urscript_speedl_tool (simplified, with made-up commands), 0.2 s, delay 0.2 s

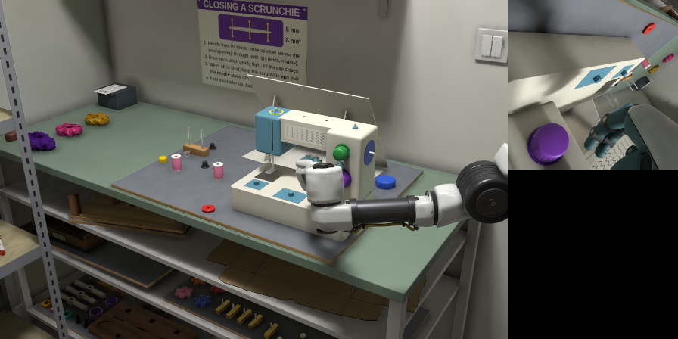R 165 577 1240, 56 0 83, -72 49 48, 41, tips 15 18 124, 24 75 125, 6 75 125, -10 40 66, -21 39 59. Base. Camera 1570, -1 42 91, 100 2 0

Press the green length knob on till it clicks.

speedl(in_tool([-0.001, -0.002, 0.000, 0.00, 0.00, 0.00]), a=5)
rq_move(142)
set_thumb([0.002, -0.011, 0.001])
set_index([-0.002, 0.009, 0.000])
set_middle([0.000, 0.009, 0.000])
set_ring([0.000, -0.001, 0.006])
set_little([0.000, 0.000, 0.000])
set_base([0.000, 0.000, 0.00])
